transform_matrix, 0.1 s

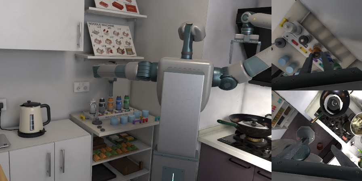R 175 -329 569, 0 0 -100, -13 -99 0, 128. L 614 634 179, 0 0 -100, 98 21 0, 33. Base. Camera -1409 -33 651, 96 21 -19, 23 -97 6
right matrix: 0.992 -0.130 -0.003 0.175 -0.130 -0.992 -0.002 -0.329 -0.003 0.003 -1.000 0.569; gripper: 0.128
left matrix: -0.213 0.977 0.005 0.614 0.977 0.213 0.001 0.634 0.000 0.005 -1.000 0.179; gripper: 0.033
base: 0.000 0.000 0.000

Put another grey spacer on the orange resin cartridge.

right matrix: 0.992 -0.130 -0.004 0.176 -0.130 -0.992 -0.002 -0.329 -0.004 0.003 -1.000 0.569
left matrix: -0.213 0.977 0.004 0.615 0.977 0.213 0.001 0.634 0.001 0.004 -1.000 0.173; gripper: 0.018
